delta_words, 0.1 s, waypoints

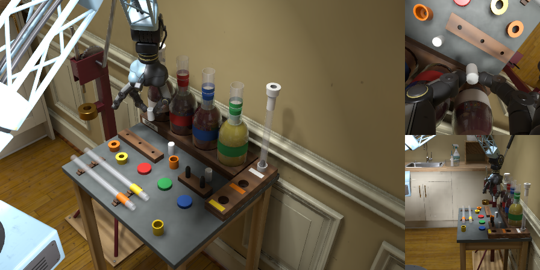R -156 791 1103, -4 100 2, -96 -4 28, 17, tips 0 -21 175, 30 107 170, 0 19 178, -30 108 170. Camera 935, 1 63 77, 100 -1 0

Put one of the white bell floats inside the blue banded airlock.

R right 52 up 139 near 29 ccw 6 close 14t500507498i500491505m500489496r500490505
